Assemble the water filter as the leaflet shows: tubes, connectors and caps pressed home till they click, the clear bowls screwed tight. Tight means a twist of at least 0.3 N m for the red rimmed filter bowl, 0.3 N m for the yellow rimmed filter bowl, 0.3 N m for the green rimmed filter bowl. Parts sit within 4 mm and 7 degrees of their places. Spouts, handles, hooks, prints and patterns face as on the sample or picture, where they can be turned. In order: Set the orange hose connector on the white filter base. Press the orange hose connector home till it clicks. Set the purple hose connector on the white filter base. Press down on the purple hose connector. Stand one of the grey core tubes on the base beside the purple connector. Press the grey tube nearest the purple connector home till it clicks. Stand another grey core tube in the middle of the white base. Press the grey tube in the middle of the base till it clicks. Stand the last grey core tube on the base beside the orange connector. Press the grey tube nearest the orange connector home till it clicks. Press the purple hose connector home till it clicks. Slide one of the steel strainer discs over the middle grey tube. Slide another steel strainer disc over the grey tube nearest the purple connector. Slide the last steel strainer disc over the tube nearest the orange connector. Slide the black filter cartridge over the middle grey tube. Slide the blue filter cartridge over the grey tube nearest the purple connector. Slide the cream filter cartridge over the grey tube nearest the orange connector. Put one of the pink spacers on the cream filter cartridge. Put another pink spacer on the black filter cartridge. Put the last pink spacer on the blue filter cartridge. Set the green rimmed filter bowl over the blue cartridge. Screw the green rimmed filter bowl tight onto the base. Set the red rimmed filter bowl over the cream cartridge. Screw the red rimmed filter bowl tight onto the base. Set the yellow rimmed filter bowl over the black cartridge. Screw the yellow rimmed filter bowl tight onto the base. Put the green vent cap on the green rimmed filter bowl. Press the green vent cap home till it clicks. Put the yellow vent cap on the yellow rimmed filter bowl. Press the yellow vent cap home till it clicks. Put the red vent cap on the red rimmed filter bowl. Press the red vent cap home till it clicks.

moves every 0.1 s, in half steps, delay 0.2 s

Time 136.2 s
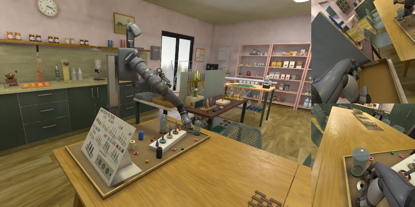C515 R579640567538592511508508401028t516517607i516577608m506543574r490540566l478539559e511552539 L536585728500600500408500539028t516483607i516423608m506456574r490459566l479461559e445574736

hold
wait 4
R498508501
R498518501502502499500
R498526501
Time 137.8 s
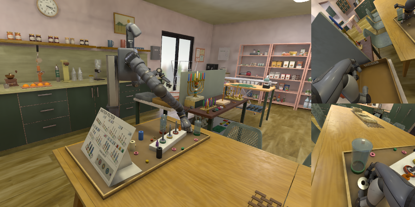C515 R578647567539592511507509401028t516517607i517576607m506543574r490540566l478539559e510556542 L536585728500600500408500539028t516483607i516423608m506456574r490459566l479461559e445574737

R499502503t500503500i500495501
Rt501502500i501495500
Ri501495500
Rt501501500i501495500
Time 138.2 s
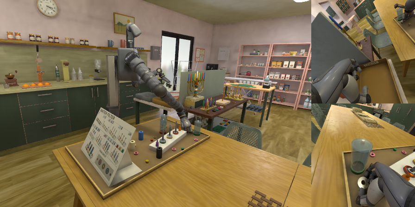C515 R578647566539592511507509401021t516522607i517573608m506543574r490540566l478539559e510556542 L536585728500600500408500539028t516483607i516423608m506456574r490459566l479461559e445574737

Rt500500499i500499499
Rt500503499i500497499m500500498r500500497l501500498
Rm500500497
Rt500504499i500496499m500500497r500500497l501500497
Rm500500497r500500497
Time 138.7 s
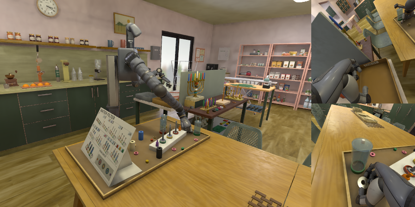C515 R578648567539592511508509401019t517522606i517570607m506543574r490540566l479539559e510557542 L536585728500600500408500539028t516483607i516423608m506456574r490459566l479461559e445574737

Rm500500497r500500497l500500498
Rm500500497r500500497l500500498
Ri501495499m500500497r500500497l500500498
R500500500
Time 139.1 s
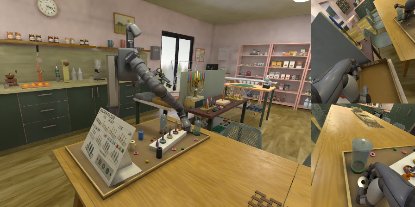C515 R578647567539592511508509401019t517523606i517570607m506543569r490540561l479539556e510557542 L536585728500600500408500539028t516483607i516423608m506456574r490459566l479461559e445574737

R500488500m500500497r500501498l500501498
R500472500i500496499m500501498e490498484
R502450499t500502499i500497499m500501499r500502500
R499434498m500501501l500500501
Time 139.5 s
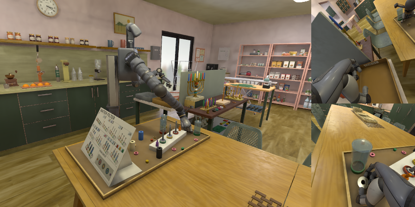C515 R578646567538592511508509401018t517523607i517570608m506543566r490540559l478540553e510556542 L536585728500600500408500539028t516483607i516423608m506456574r490459566l479461559e445574737

R497418497m500500502r500501501
R489412493500498500500r500500501
R480414486500494500500
R470424477500494500500e481454443
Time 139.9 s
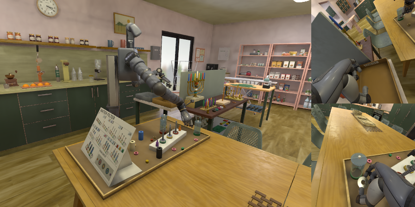C515 R578631566539592511508509401019t517523607i517570608m506544567r490542559l478540554e508552535 L536585728500600500408500539028t516483607i516423608m506456574r490459566l479461559e445574737

R459434468500492500500t500503499i501496499e472452440
R448444463500488500500m500500499r500500499l501500499e460452438
R437458455500486500500i501495499m500500498l501501499e446450434
R428468448500484500500r500501498e437444433
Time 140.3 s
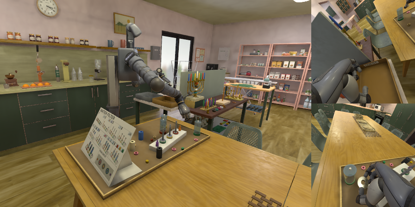C515 R570615561538591513513509401019t517523607i517570608m506544567r490541560l478540554e504543523 L536585728500600500408500539028t516483607i516423608m506456574r490459566l479461559e445574737

R422472443500484500500l500501499
R419478442500484500500t500502499i500497499
R426484448500484500500m500500501r500500501l500499501
R437492457500486500500m500500502
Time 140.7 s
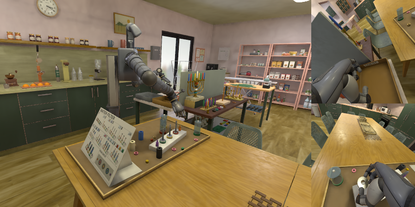C515 R555608550537591518525509403019t517523607i517569608m506544565r490542558l479541553e491531509 L536585728500600500408500539028t516483607i516423608m506456574r490459566l479461559e446574737

R460506472r500499502
R479518484501496502500l500500501
R494518494
R499514498
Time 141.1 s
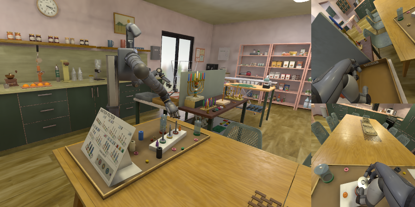C515 R543608542535591521532509406019t517523607i517569608m506544567r490542559l479540554e479520502 L535585728500600500408500539028t516483607i516423608m506456574r490459566l479461559e446574737

hold
hold
hold
hold
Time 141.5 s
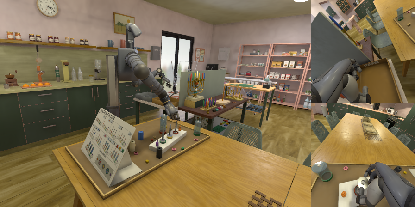C515 R543610542534592521533509406019t517523607i517569608m506544567r490541560l478540554e479521502 L536585728500600500408500539028t516483607i516423608m506456574r490459566l479461559e446574737

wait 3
R500506500504498499500
R502514499506498498500
R499518498
R500520500
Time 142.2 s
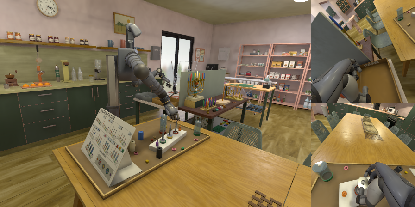C515 R543611542535591523534510406019t517523607i517569608m506544567r490541560l478540554e479521502 L536585728500600500408500539028t516483607i516423608m506456574r490459566l479461559e446574737

R500524500
R500528500
R498538501
R500550500
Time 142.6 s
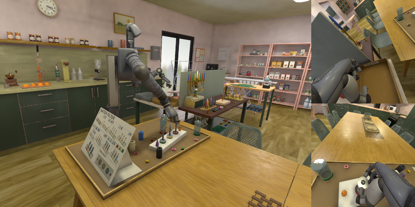C515 R543616542535591523534511407019t517523607i517569608m506544567r490541560l478540554e480523502 L536585728500600500408500539028t516483607i516423608m506456574r490459566l479461559e446574737

R500560500
R500560500e517534517
R500552500
R502538499
